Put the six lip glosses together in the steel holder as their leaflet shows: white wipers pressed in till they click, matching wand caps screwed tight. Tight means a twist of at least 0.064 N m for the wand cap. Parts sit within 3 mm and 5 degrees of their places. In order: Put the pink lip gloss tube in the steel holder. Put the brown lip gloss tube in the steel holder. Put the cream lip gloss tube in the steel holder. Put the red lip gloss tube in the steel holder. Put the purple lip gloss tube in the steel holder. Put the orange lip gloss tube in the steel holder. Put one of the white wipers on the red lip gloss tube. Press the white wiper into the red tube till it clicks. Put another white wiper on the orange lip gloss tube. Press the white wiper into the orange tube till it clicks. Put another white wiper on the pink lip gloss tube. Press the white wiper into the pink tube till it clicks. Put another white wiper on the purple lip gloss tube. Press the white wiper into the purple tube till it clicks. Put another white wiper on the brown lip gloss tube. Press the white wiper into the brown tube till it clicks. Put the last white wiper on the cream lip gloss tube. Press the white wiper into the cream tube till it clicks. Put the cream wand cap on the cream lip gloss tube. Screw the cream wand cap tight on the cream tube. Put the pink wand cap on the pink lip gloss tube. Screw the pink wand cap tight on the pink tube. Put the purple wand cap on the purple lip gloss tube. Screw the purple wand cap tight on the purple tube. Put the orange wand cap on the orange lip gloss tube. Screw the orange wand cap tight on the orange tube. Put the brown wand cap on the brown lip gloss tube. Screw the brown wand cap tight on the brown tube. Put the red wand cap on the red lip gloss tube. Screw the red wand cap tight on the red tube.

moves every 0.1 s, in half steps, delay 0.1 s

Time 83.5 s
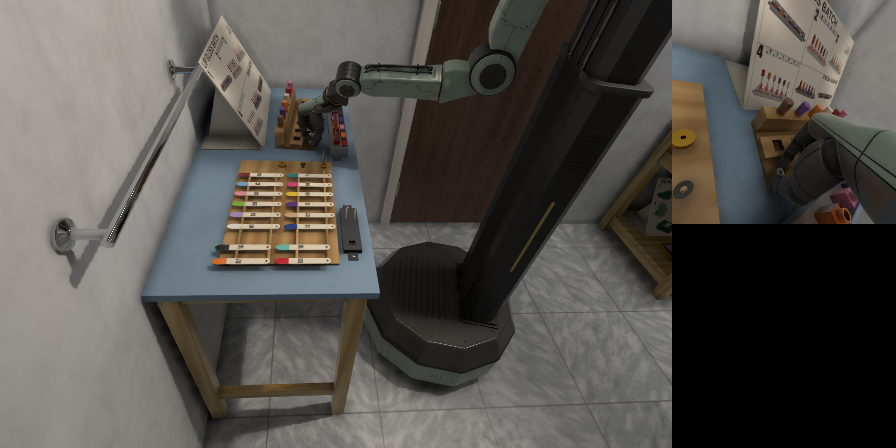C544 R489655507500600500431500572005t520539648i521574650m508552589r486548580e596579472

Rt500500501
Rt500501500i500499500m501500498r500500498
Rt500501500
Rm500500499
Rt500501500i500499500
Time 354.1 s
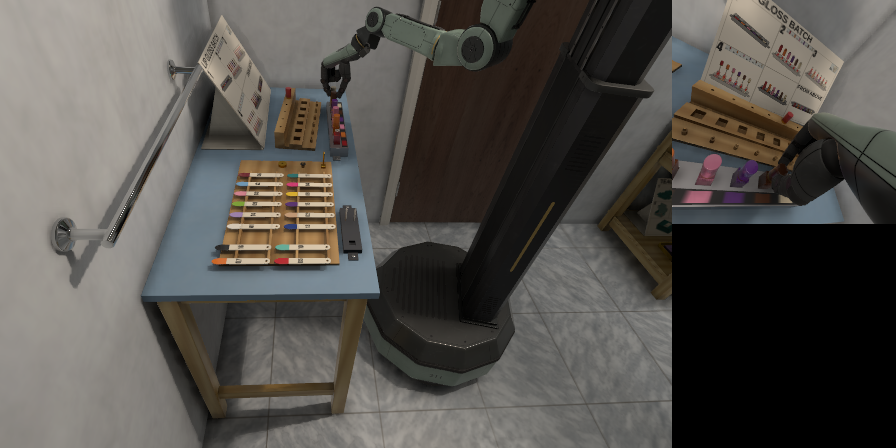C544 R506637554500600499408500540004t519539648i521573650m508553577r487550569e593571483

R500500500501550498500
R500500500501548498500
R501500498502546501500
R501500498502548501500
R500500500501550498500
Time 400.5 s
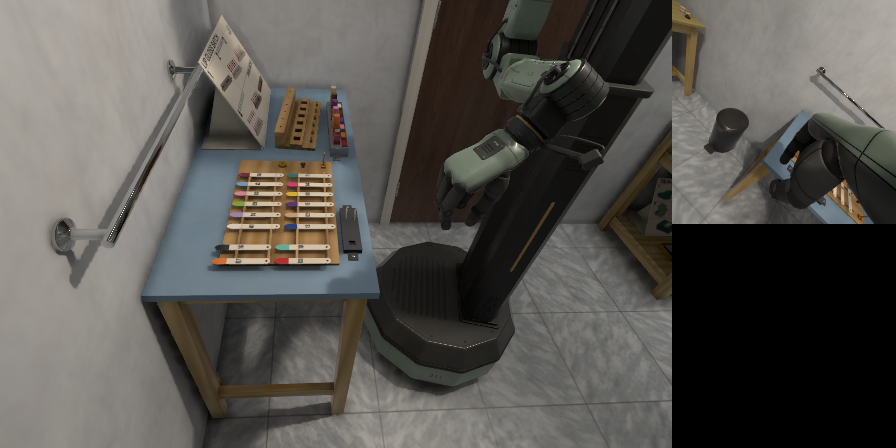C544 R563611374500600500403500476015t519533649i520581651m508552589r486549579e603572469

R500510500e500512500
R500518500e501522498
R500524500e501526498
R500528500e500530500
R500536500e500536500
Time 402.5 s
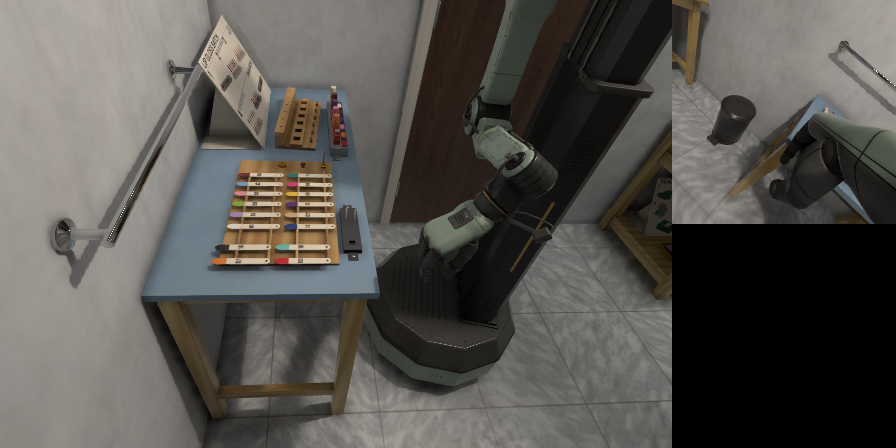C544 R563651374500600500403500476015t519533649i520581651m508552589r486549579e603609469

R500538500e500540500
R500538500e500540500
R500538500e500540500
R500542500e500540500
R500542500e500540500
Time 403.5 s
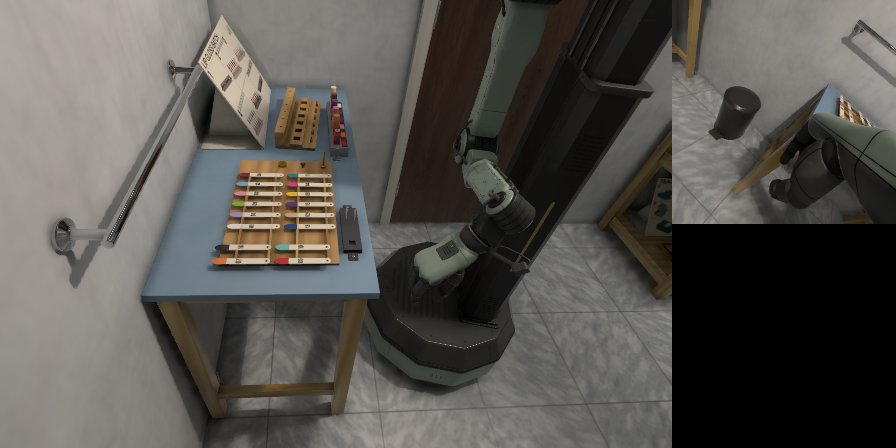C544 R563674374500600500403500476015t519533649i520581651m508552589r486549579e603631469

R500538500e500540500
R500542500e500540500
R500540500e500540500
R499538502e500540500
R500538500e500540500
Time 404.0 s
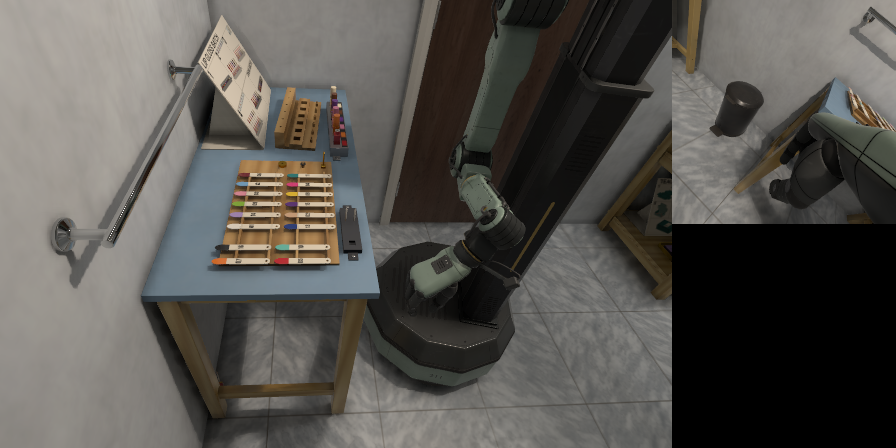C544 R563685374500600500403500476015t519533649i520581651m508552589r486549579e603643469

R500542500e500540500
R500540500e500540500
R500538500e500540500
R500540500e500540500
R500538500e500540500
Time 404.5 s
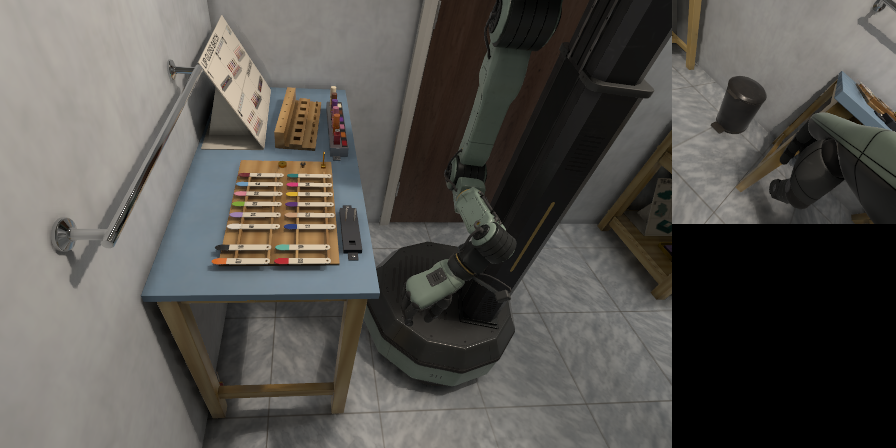C544 R563696374500600500403500476015t519533649i520581651m508552589r486549579e603654469

R500540500e500540500
R500540500e500540500
R500538500e500540500
R500534500e500540500
R500526500e499540497
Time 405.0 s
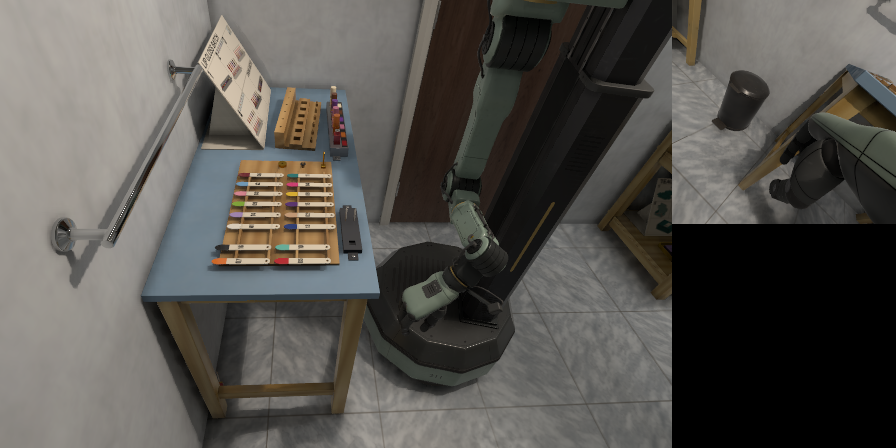C544 R563707374500600500403500476015t519533649i520581651m508552589r486549579e603665469

R500520500e501528498
R500514500e500516500
R500508500
hold
hold
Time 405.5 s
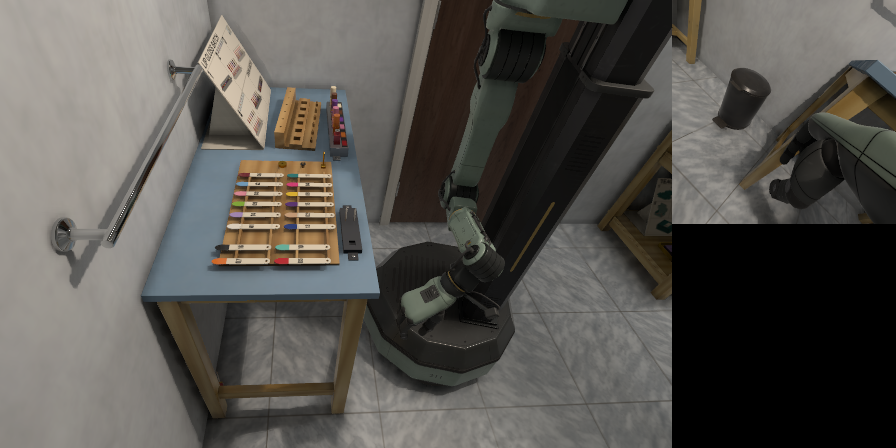C544 R563711374500600500403500476015t519533649i520581651m508552589r486549579e603672469

hold
hold
R500506500
R500512500e500512500
R500520500e500524500
R500526500e500530500
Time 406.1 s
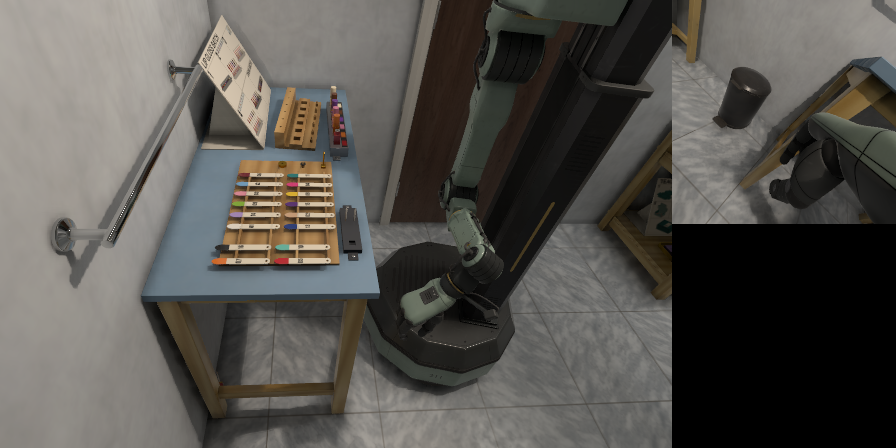C544 R563713374500600500403500476015t519533649i520581651m508552589r486549579e603673469

R500532500e500534500
R500540500e500538500
R500548500e501540503
R500552500e501540503
R500544500e499540502
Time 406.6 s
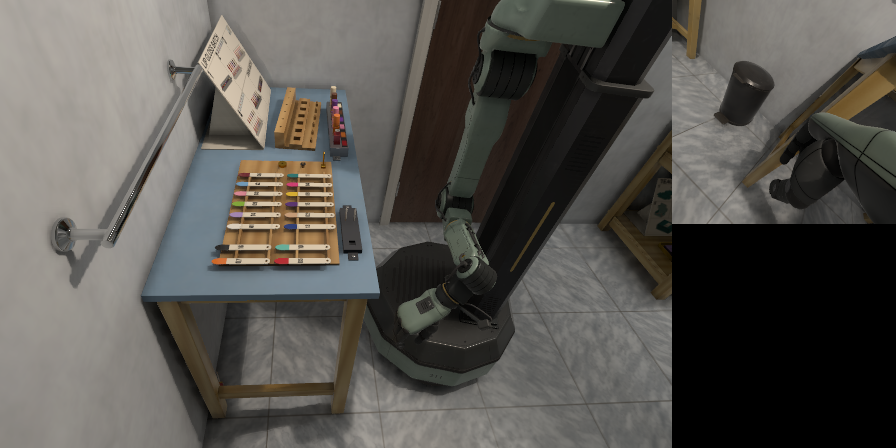C544 R563724374500600500403500476015t519533649i520581651m508552589r486549579e603682469

R500540500e499540502
R500540500e500540500
R500538500e500540500
R500538500e500540500
R500540500e500540500
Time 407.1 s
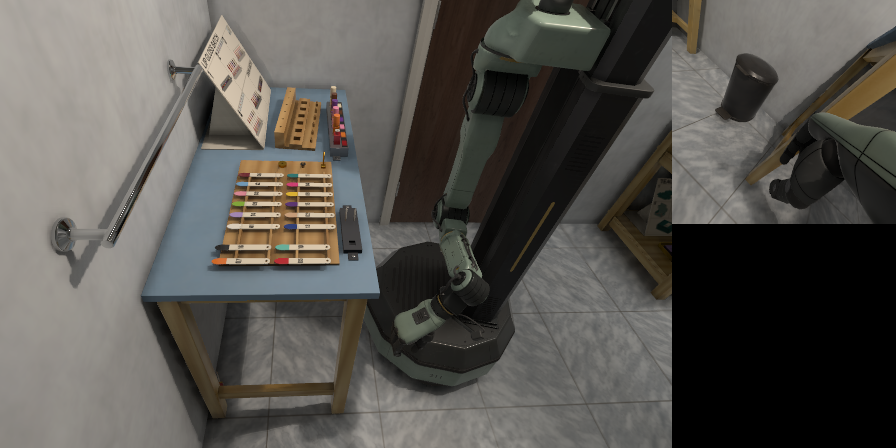C544 R563736374500600500403500476015t519533649i520581651m508552589r486549579e603694469

R500540500e500540500
R500540500e500540500
R500540500e500540500
R500538500e500540500
R500540500e500540500
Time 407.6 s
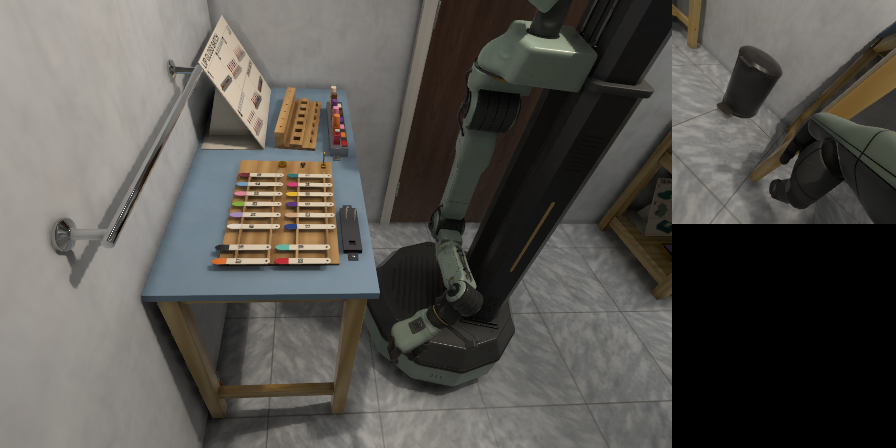C544 R563747374500600500403500476015t519533649i520581651m508552589r486549579e603705469

R500540500e500540500
R500538500e500540500
R500540500e500540500
R500540500e500540500
R500540500e500540500
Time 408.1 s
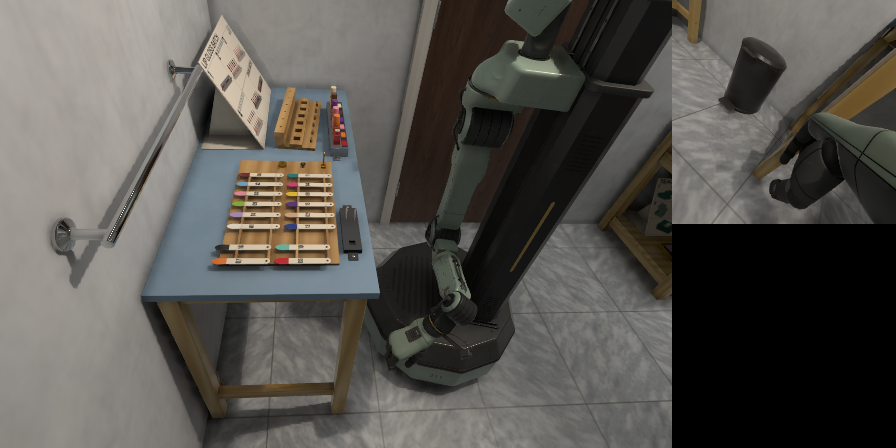C544 R563758374500600500403500476015t519533649i520581651m508552589r486549579e603716469

R500538500e500540500
R500540500e500540500
R500540500e500540500
R500540500e500540500
R500540500e500540500
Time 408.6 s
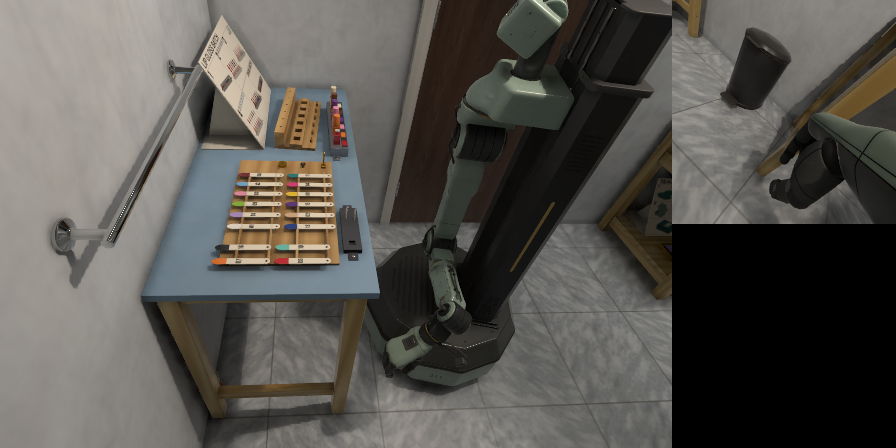C544 R563770374500600500403500476015t519533649i520581651m508552589r486549579e603727469

R500538500e500540500
R500540500e500540500
R500538500e500540500
R500538500e500540500
R500538500e500540500
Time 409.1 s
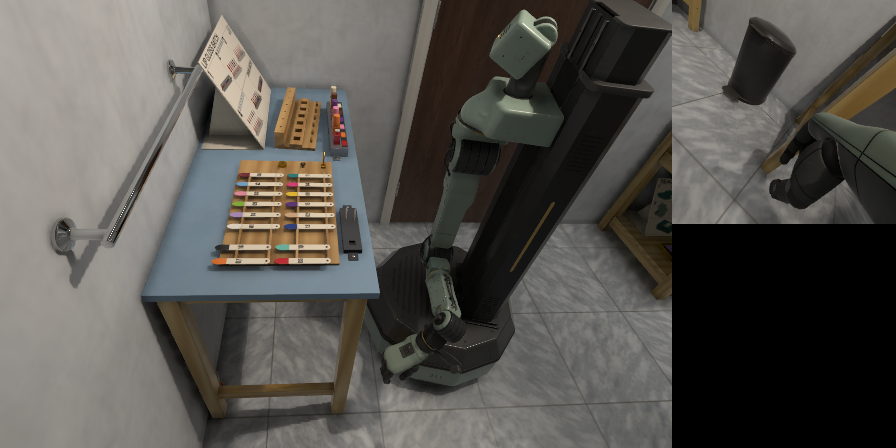C544 R563781374500600500403500476015t519533649i520581651m508552589r486549579e603739469

R500536500e500540500
R500530500e501540498
R500520500e501530498
R500512500e500516500
R500506500
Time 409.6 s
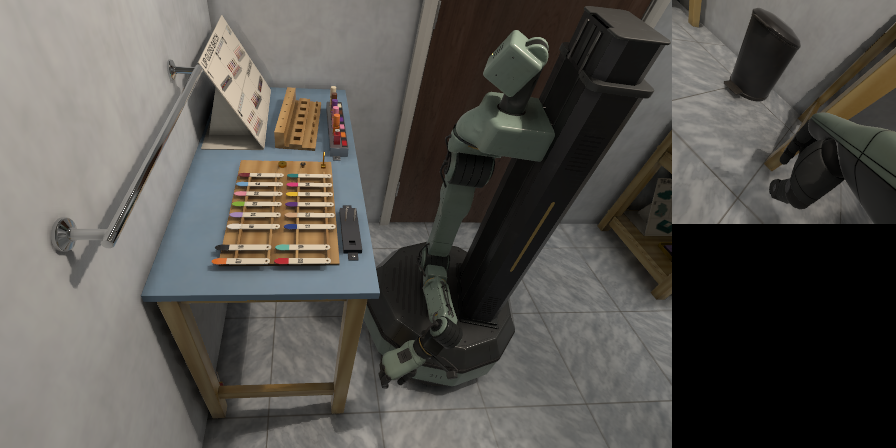C544 R563788374500600500403500476015t519533649i520581651m508552589r486549579e603749469

hold
hold
hold
R489502517500504500500
R473502534500508500500
R456500553500512500500
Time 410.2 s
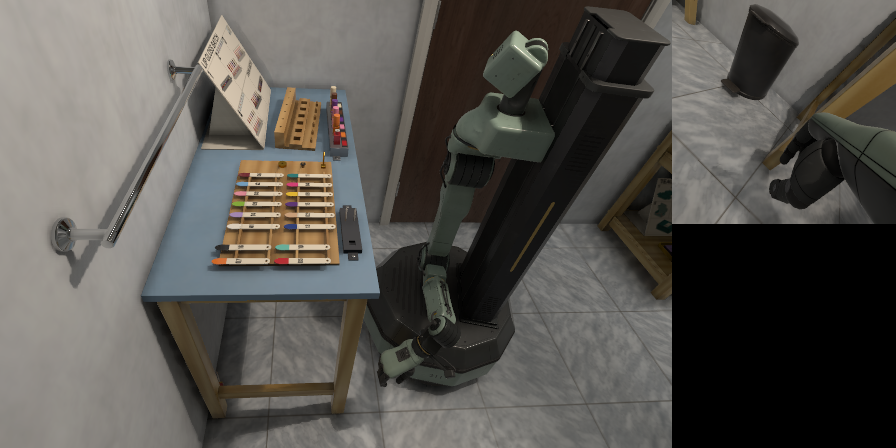C544 R561789377500600500402500478015t520533649i520581651m508552589r486549579e603749470

R445500568500516500500
R439500574500518500500
R438500576502518501500
R437502578501518503500
R436502575501518503500
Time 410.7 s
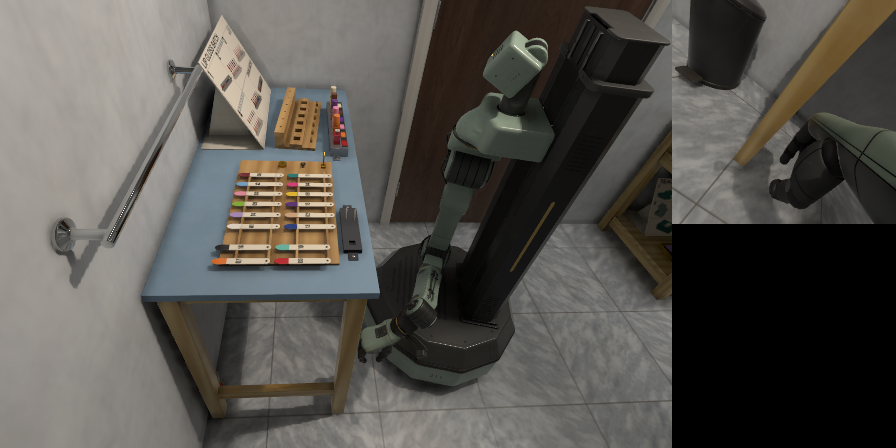C544 R546789396501600500400501493015t520533649i520581651m508552589r486549579e606749479

R436502575501520503500
R434502574501522503500
R432504574502522501500
R431504571502524501500
R429504570501526503500
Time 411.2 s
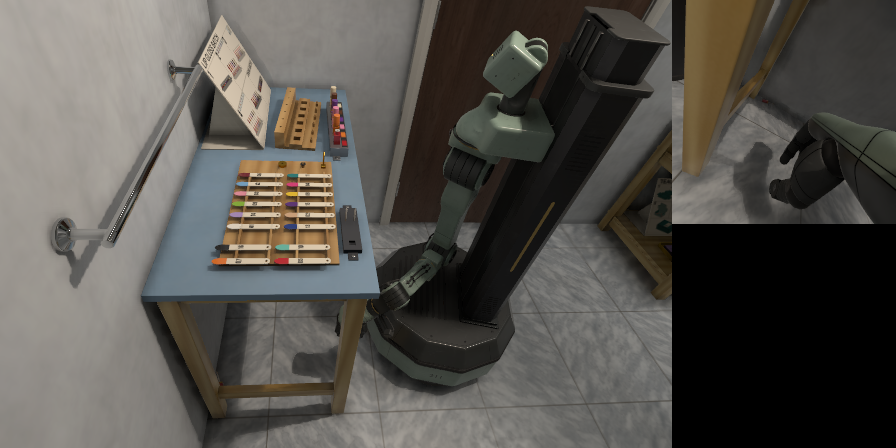C544 R527790416502600499401502513015t520533649i520581651m508552589r486549579e612749482

R429504570501526503500
R431504571503526503500
R429504570503526503500
R430504568501526503500
R434504565501524503500
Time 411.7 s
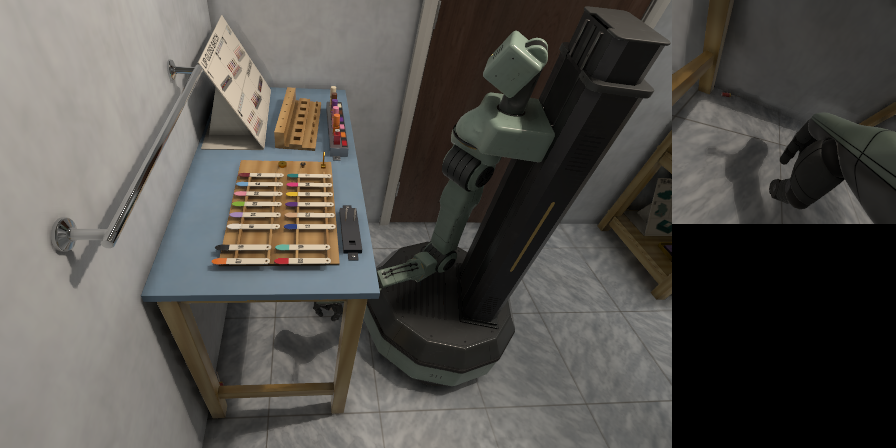C544 R508791436501600499407501537015t520533649i520581651m508552589r486549579e610749475

R447504554504518502500
R463502537504514502500
R482500518
hold
hold
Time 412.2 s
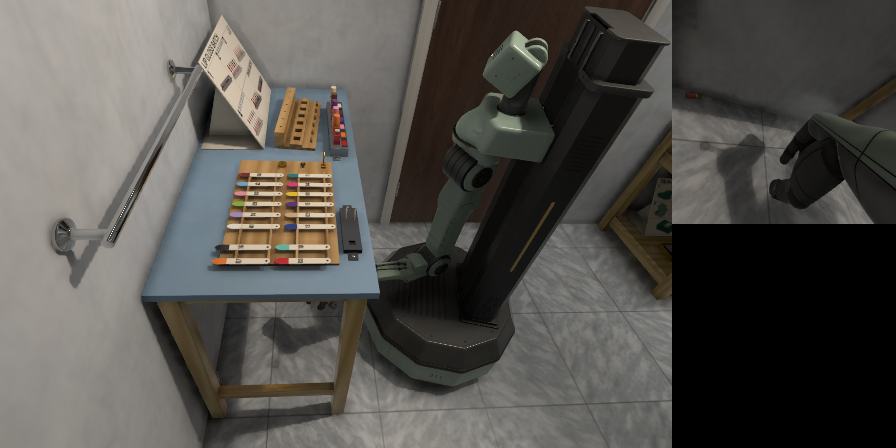C544 R497791446500600500413500549015t520533649i520581651m508552589r486549579e603749471

R498500499
B501500501
B507500507
B519500519
B533501535
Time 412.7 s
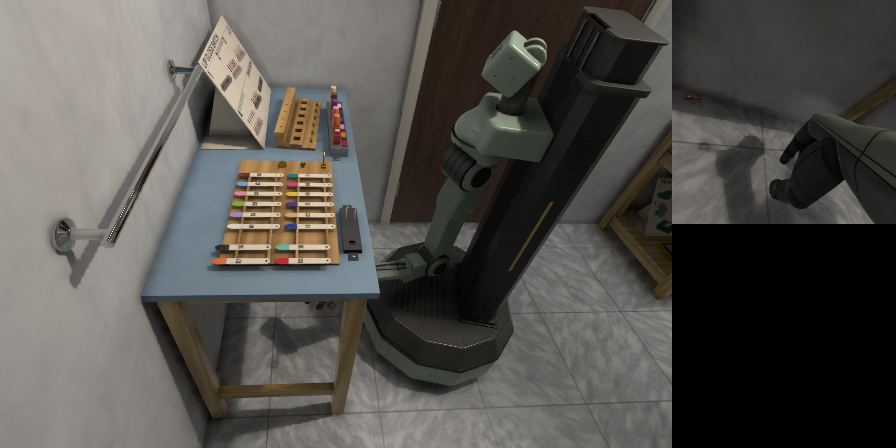C544 R495791446500600500412500548015t520533649i520581651m508552589r486549579e602749471

R501502498 B543502548
B548503553
B550503555
B548503551
B543503545
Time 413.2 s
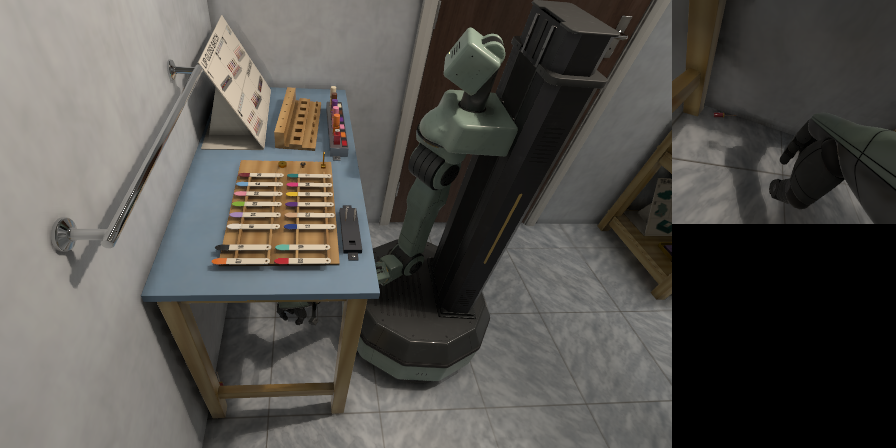C544 R476791427500600500405500532015t520533649i520581651m508552589r486549579e579749470

B533502534
B520502520
hold
R499498502
hold
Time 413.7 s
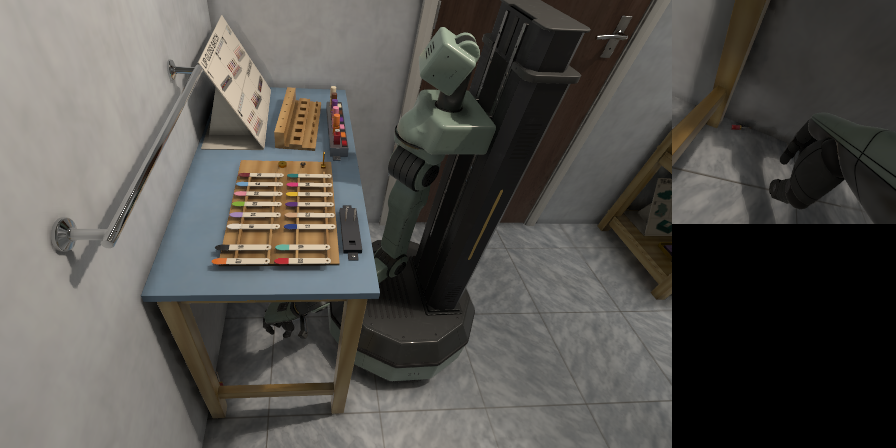C544 R468792416500600500403500524015t520533649i520581651m508552589r486549579e563749467

hold
hold
hold
hold
B500500500
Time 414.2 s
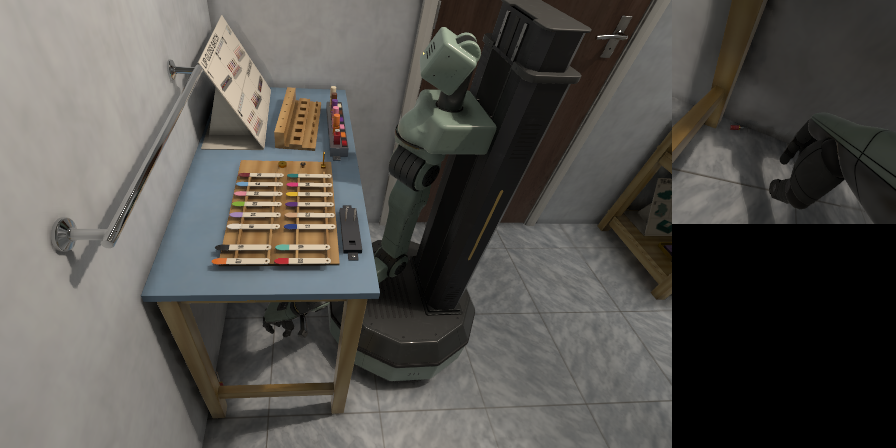C544 R468791416500600500403500524015t520533649i520581651m508552589r486549579e564749468

Rt509504500i500506501m500500503
Rt539522494i499535499m499502523r500498512
Rt558544478i503566486m496543557r498517547
Rt551562459i511576468m496606545r493573562
Rt517567448i511554467m499625505r492614531
Rt489551460i510526478r493606488
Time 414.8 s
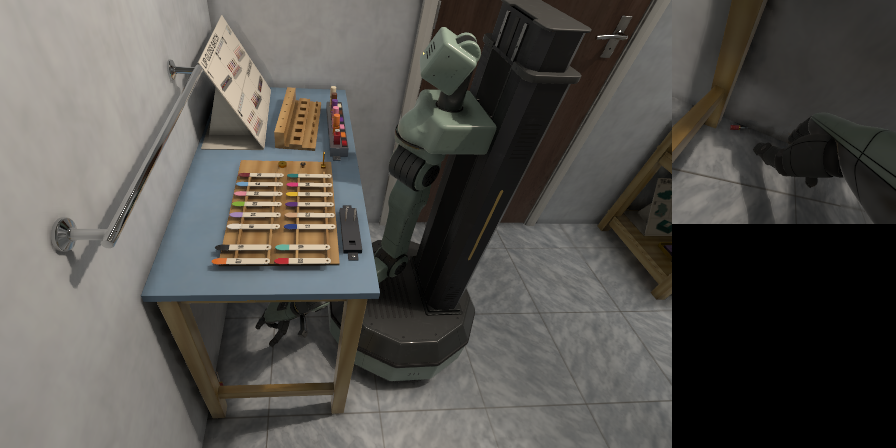C544 R468792416500600500403500524028t579573630i524645639m504595648r484567630e564749468

Rt494523478i505508492m502526484
Rt495506495i504499502m501502497r499518485
Rt495495508i503490511m500459523r501485511
Rt487485519i504482517m501398510r505422525
Rt477478521i502468522m501377461r508380488
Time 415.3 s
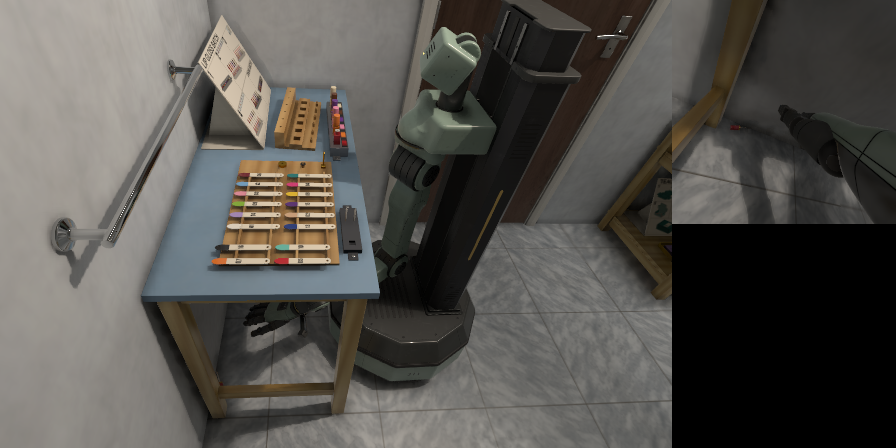C544 R468791416500600500403500524030t574620592i535668621m506669635r477668622e564749468

Rt474479514i502479514m501417428r508399437
Rt478487508i500485508r504452433
Rt490495501i500491504
Rt497497500m500500494
Rt500498500m500500498r500501495
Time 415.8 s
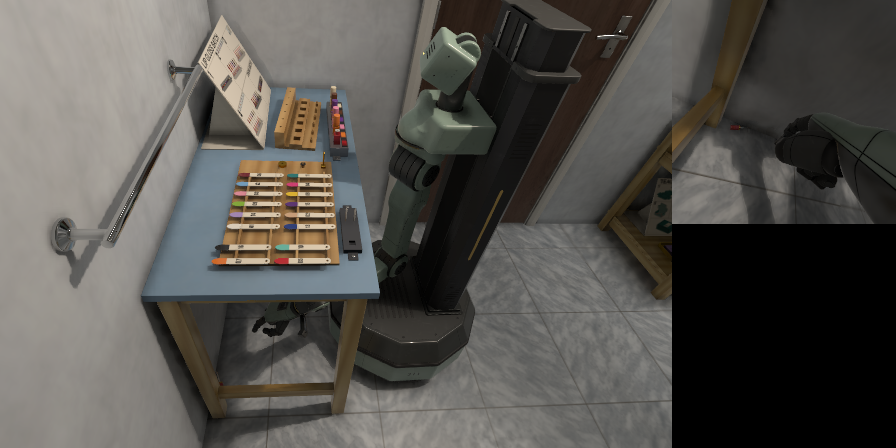C544 R468791416500600500403500524000t542595615i537637643m507548579r487544576e564749468

R490510498500494500500t500498500
R476526496500486500500
R459542494500476500500
R447556493500468500500
R441562491499464502500
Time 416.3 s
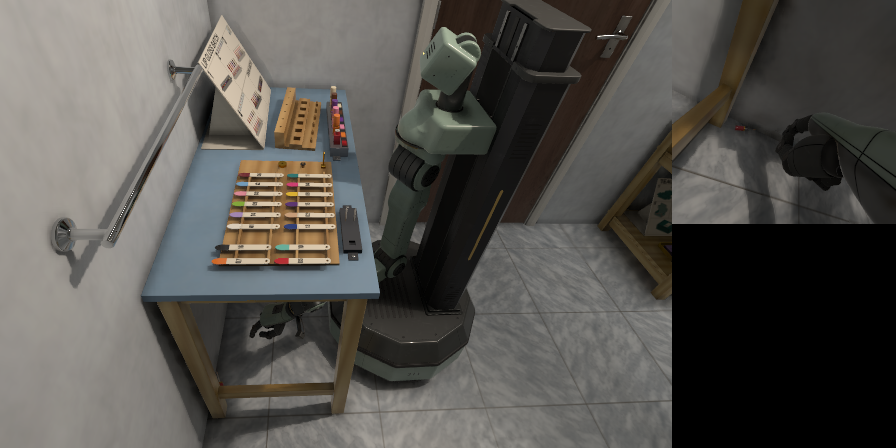C544 R463797416501600500401500514000t542593614i537632645m507548577r487545571e562749466

R441562491499464502500
R440562492499464502500
R440562492497464501500
R441562491497464503500
R439562490498466504500
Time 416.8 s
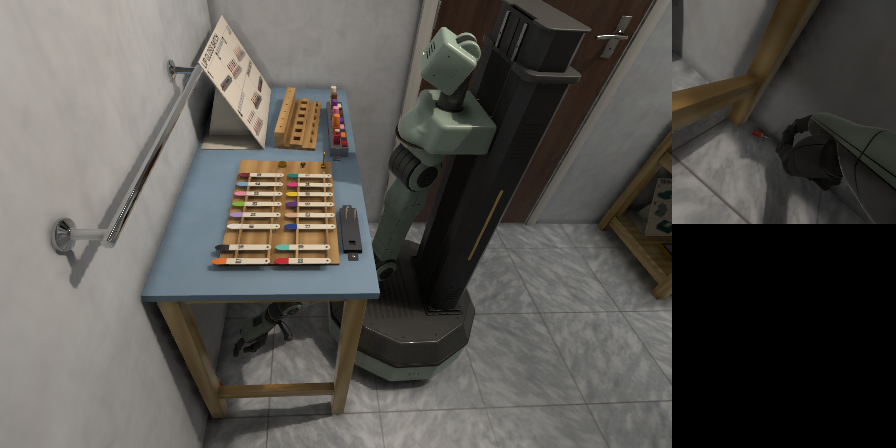C544 R447815413502600501402502479000t542593614i537632645m507548577r487545571e551748461

R447554493499470502500
R458542496499476502500
R477524497498486504500
R492508499
R498500499
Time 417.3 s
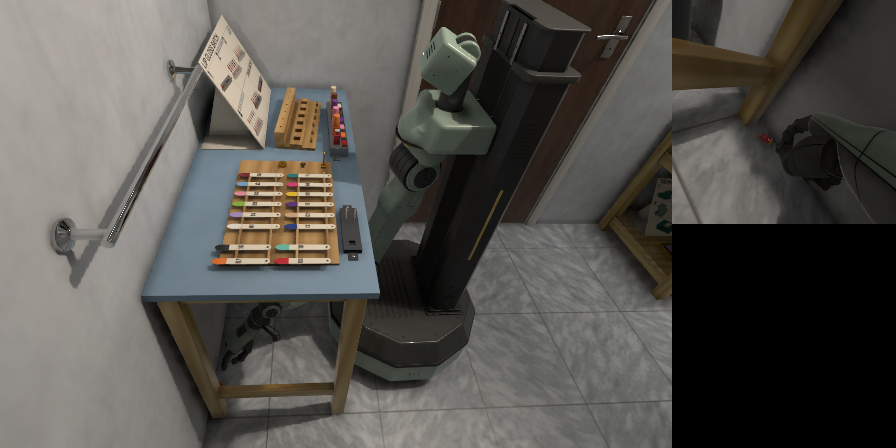C544 R435828411500600500411501455000t542593614i537632645m507548577r487545571e536745457

R500500500500500500500
R500500500
hold
R500506500e500506500
R500520500e500522500
R500534500e500536500
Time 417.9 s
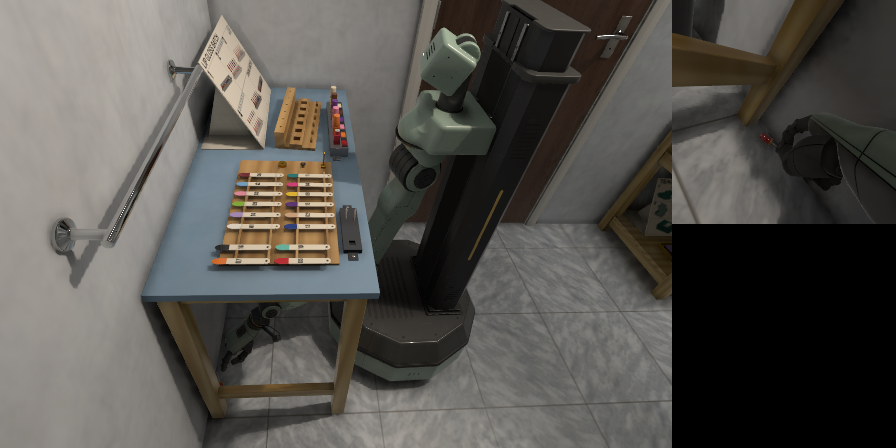C544 R434829411500600500411500455000t542593614i537632645m507548577r487545571e536745457

R500536500e500540500
R500528500e500530500
Re500514500
R500502500
hold
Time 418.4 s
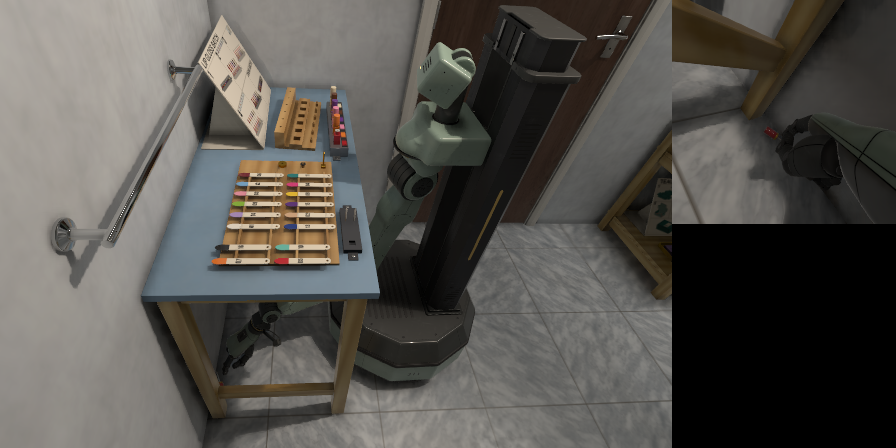C544 R434836411500600500411500455000t542593614i537632645m507548577r487545571e536753457

hold
hold
R491506485
R481512473
R474514463
R473518461
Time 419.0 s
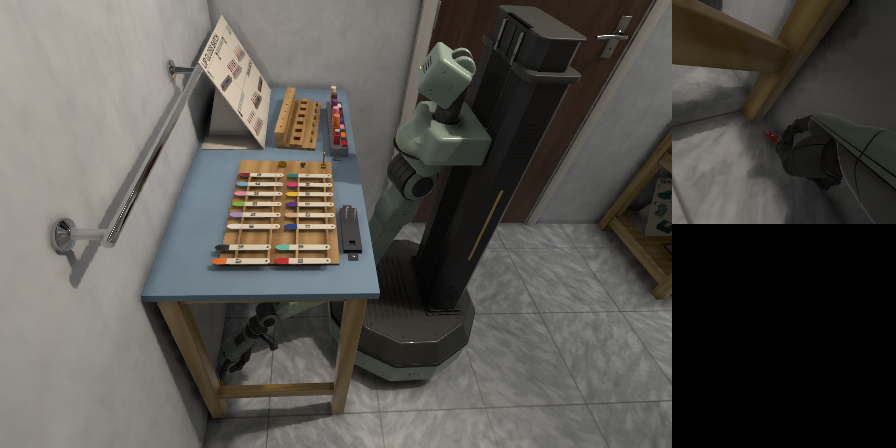C544 R432838407500600500411500455000t542593614i537632645m507548577r487545571e533752455

R473522465
R479524472
R489524485
R497524497
R500520500
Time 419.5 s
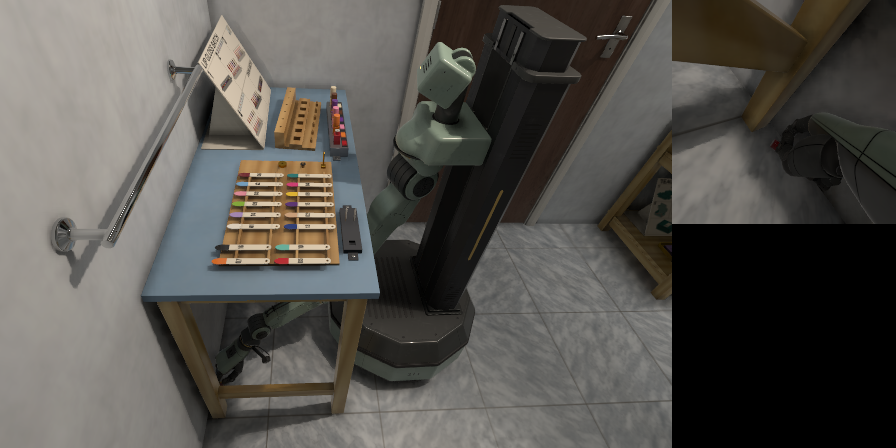C544 R426845400500600501411501455000t542593614i537632645m507548577r487545571e520746448

R500516500
R502516501
R500514500
hold
hold
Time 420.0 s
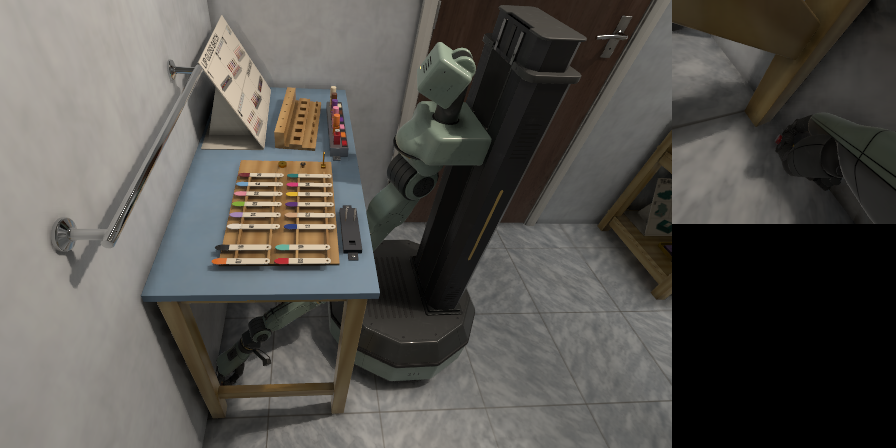C544 R426849400500600500411500455000t542593614i537632645m507548577r487545571e516743447

R502500501
hold
hold
R502500501
R504500502
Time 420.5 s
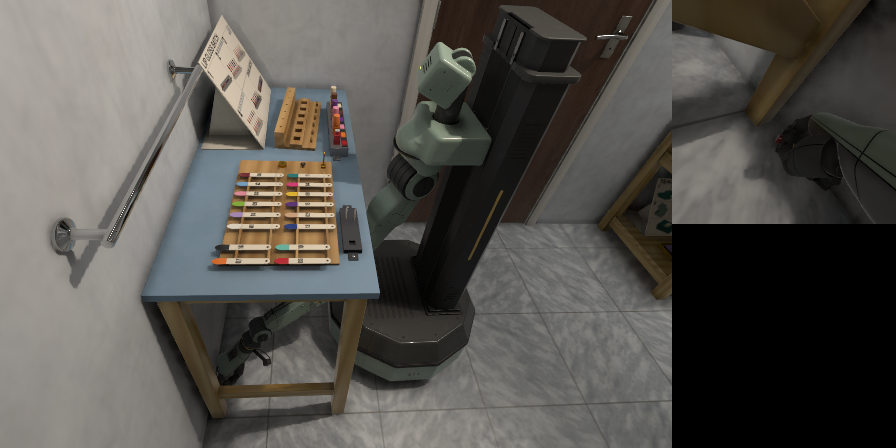C544 R426849400500600500411500455000t542593614i537632645m507548577r487545571e516743447

R507500505
R508500506
R509500504
R511500505
R511500509498496499500
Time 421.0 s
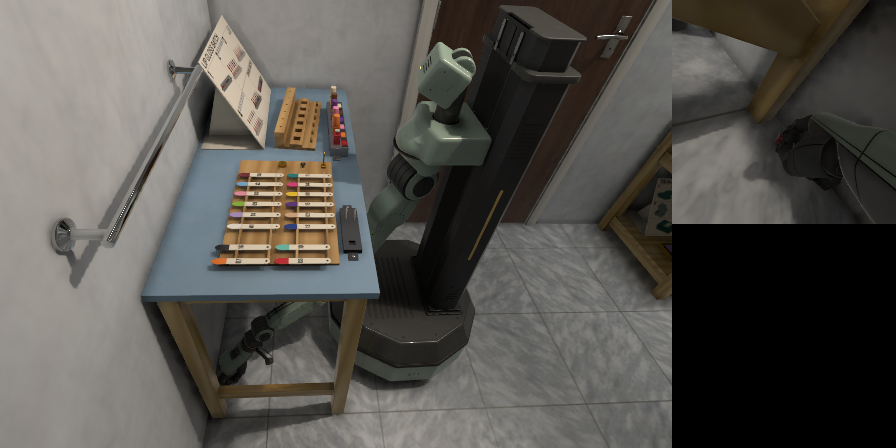C544 R429849401500600500411500455000t542593614i537632645m507548577r487545571e519745448

R511500511498492499500
R510500513500490500500
R512502514500490500500
R510500513500490500500
R509500515500488500500
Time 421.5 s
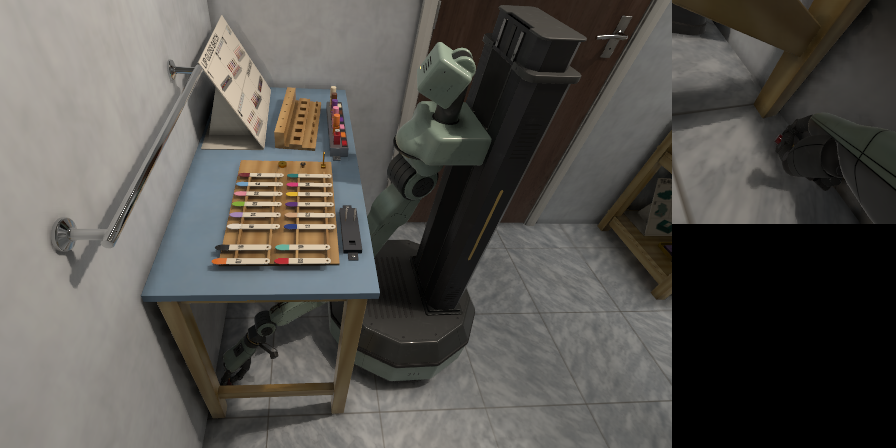C544 R432849404500600500415500448000t542593614i537632645m507548577r487545571e523748451

R511500515500488500500
R510500513500488500500
R510500513500488500500
R510500513500488500500
R510500513500490500500
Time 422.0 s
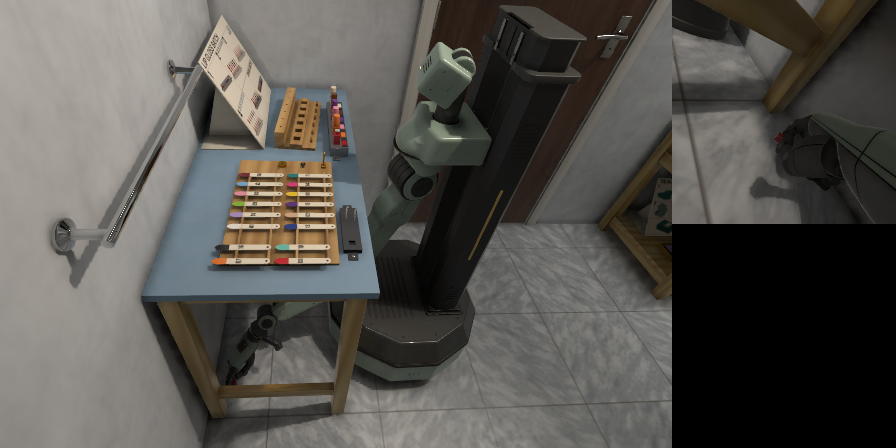C544 R435849408500600500421500438000t542593614i537632645m507548577r487545571e526749455

R508500512501490498500
R506500511501490498500
R505500509500492500500
R506500507498494499500
R504500506500494500500
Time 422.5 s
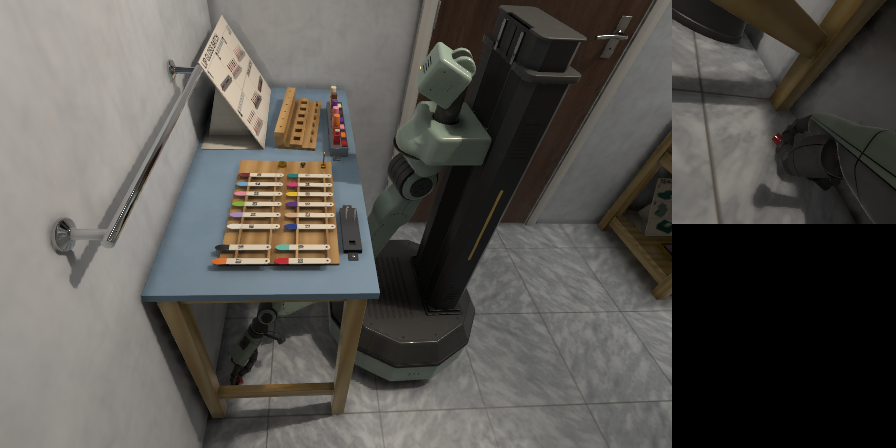C544 R437849411500600500427500431000t542593614i537632645m507548577r487545571e527750457

R504500506500496500500
hold
hold
hold
hold
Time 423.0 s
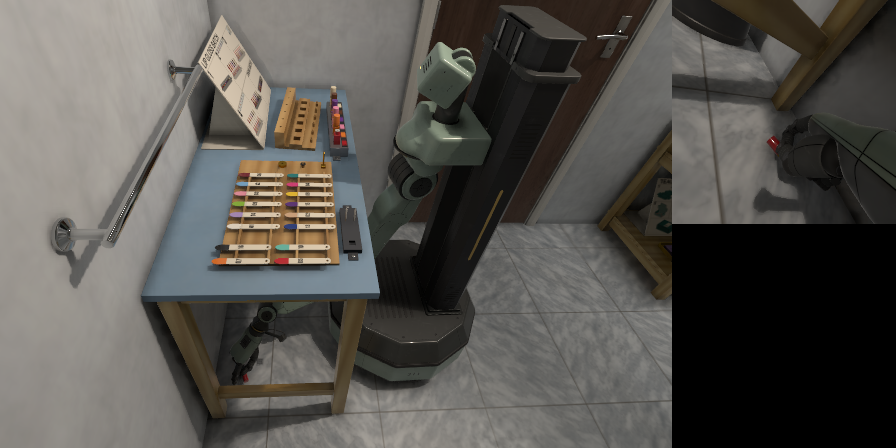C544 R437849412500600500429500430000t542593614i537632645m507548577r487545571e528751458

hold
hold
hold
hold
hold
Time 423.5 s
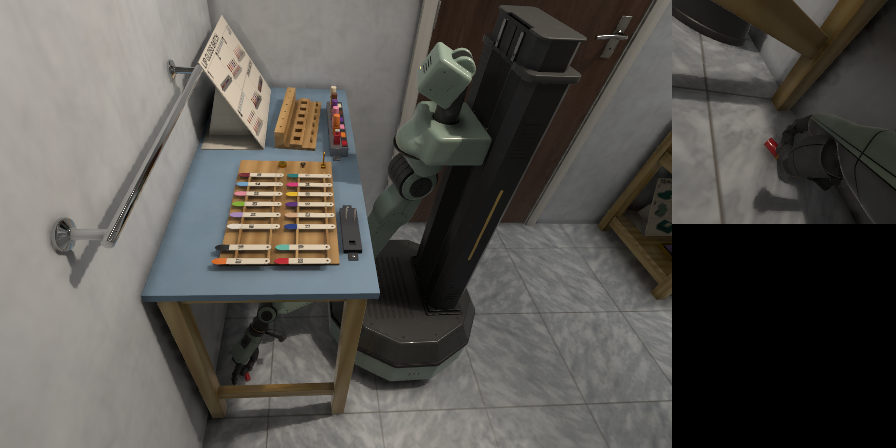C544 R437849412500600500429500430000t542593614i537632645m507548577r487545571e528750458

hold
R503500503500496500500
R506500507500492500500
R509500510500490500500
R510500513500488500500
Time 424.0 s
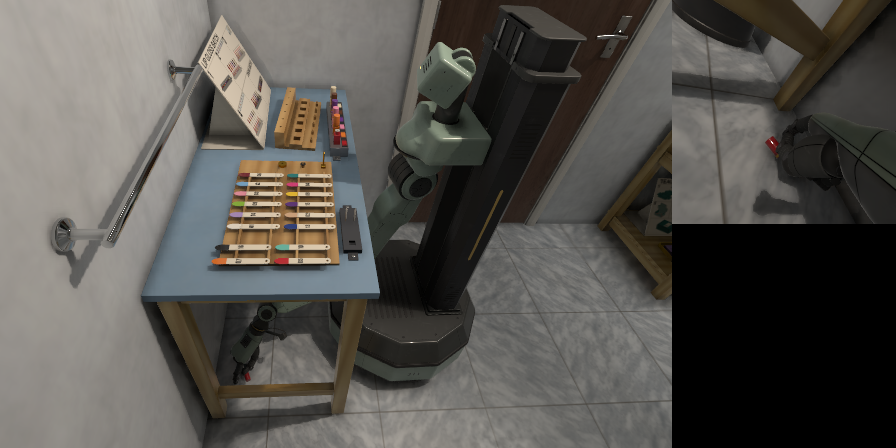C544 R438849413500600500432500427000t542593614i537632645m507548577r487545571e528751458

R509500515500488500500
R508500512500486500500
R508500512500486500500
R508500512500488500500
R508500512501490498500
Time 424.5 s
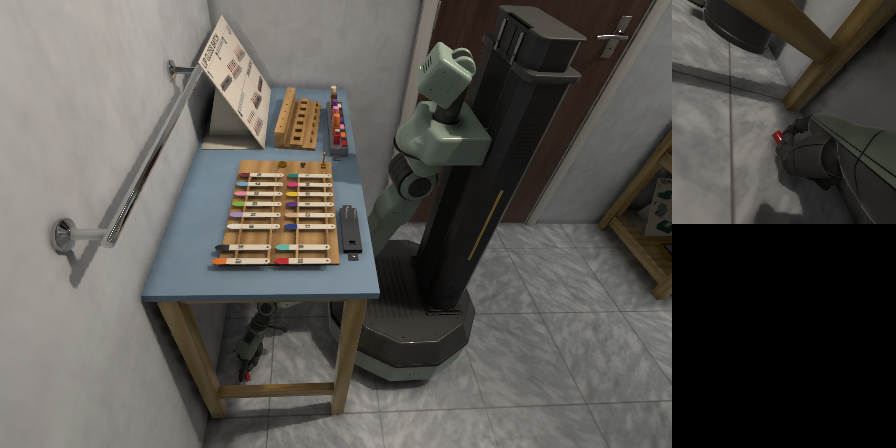C544 R441849417499600500442500419000t542593614i537632645m507548577r487545571e528751460

R509500510501488498500
R509498510500488500500
R508500512500488500500
R508500512500488500500
R509500510500488500500
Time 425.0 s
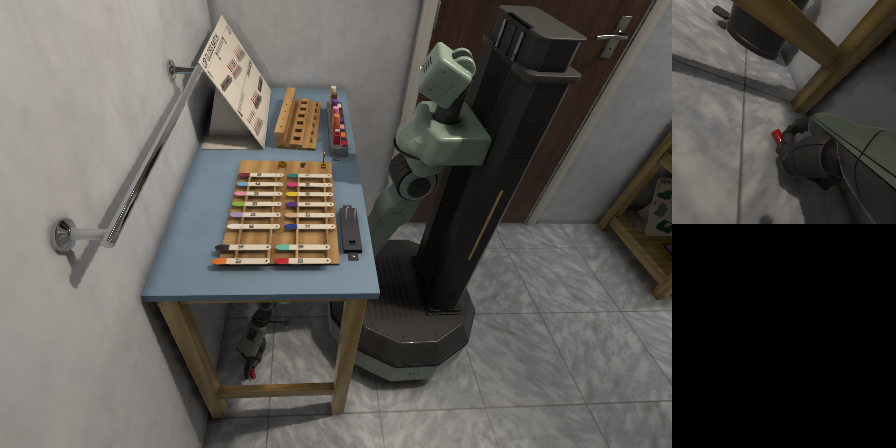C544 R443849420500600500451500413000t542593614i537632645m507548577r487545571e528751461

R509500510501488498500
R509500510501490498500
R507500509500488500500
R509500510500488500500
R507500509500488500500
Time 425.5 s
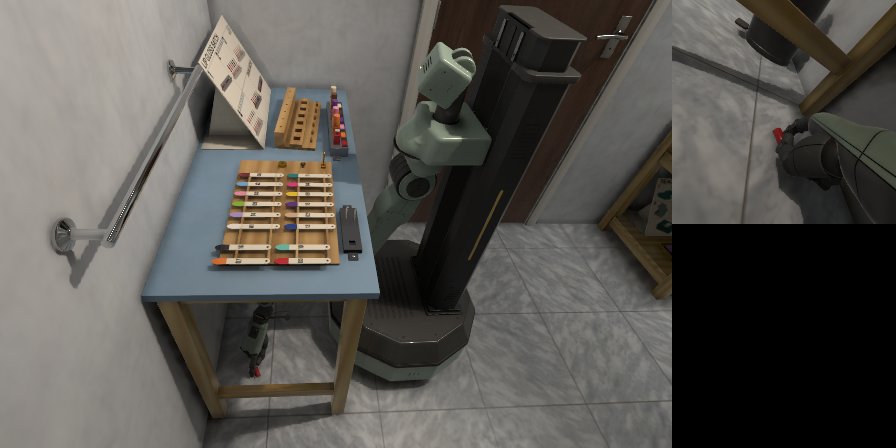C544 R445849422500600500462500408000t542593614i537632645m507548577r487545571e527751463

R509500510500488500500
R509500510500488500500
R510502508501488498500
R508500508501488498500
R507500509500488500500
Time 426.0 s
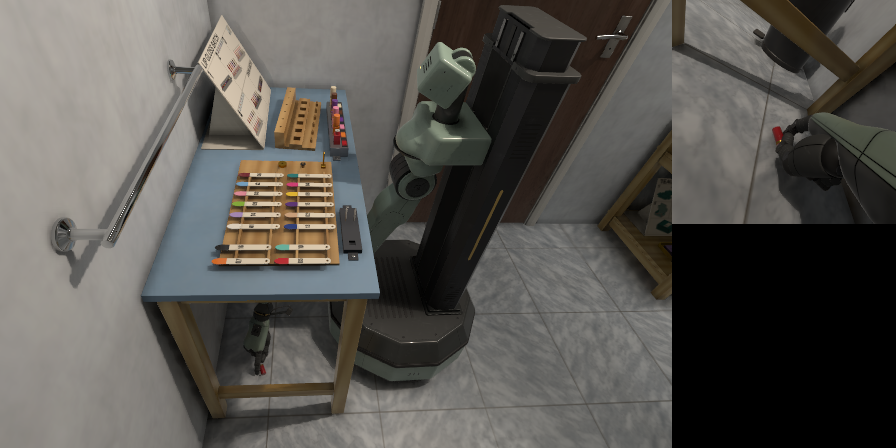C544 R448849425500600500473500404000t542593614i537632645m507548577r487545571e526750464

R507500509500488500500
R510500508501488498500
R508500508500490500500
R508500508500490500500
R508500508501490498500
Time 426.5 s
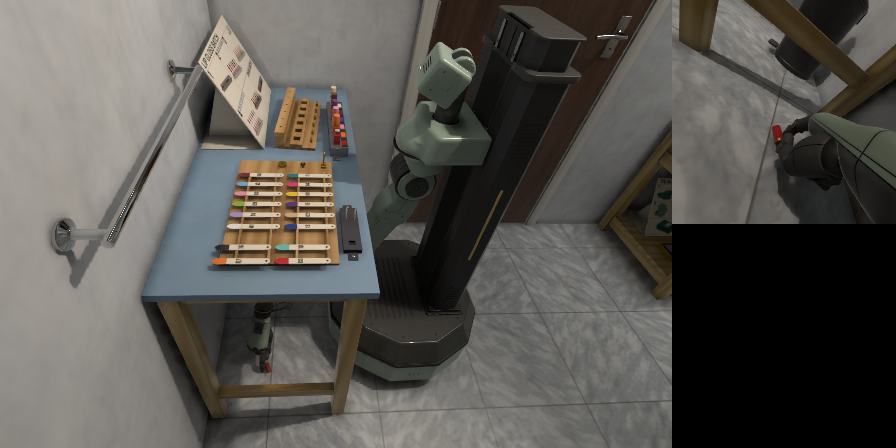C544 R450849427500600500484500401000t542593614i537632645m507548577r487545571e525750465

R504500506500492500500
R503500503500494500500
R504500502
R502500501500498500500
hold
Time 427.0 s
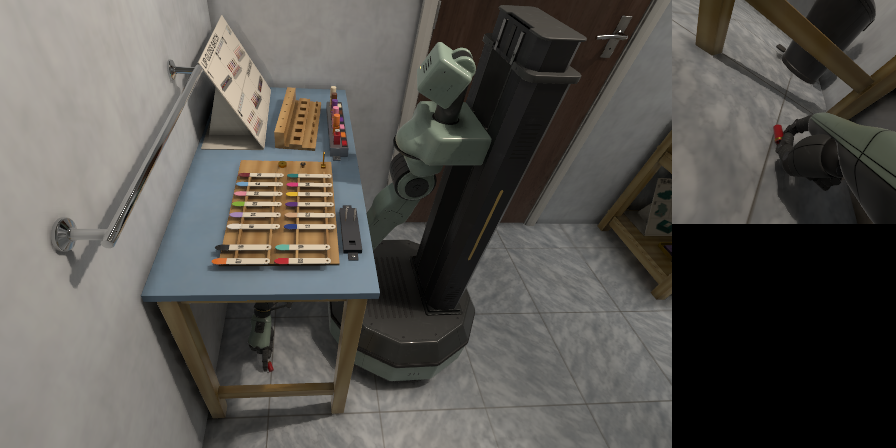C544 R451849428500600500489500401000t542593614i537632645m507548577r487545571e524749465

hold
hold
R500498500
R500488500e498490499
R500474500e498472499
R500462500e498460499
